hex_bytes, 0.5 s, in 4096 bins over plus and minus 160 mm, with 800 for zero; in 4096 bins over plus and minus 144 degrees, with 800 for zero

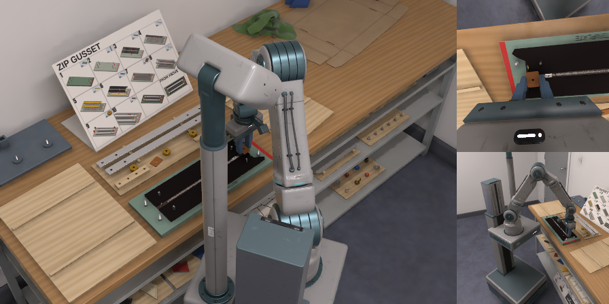R 51 1328 1300, 0 100 1, -75 1 -66, 25. Base. Camera 1379, 0 72 69, 100 0 0

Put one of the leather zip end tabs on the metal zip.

7FE801830800800800D38800800800
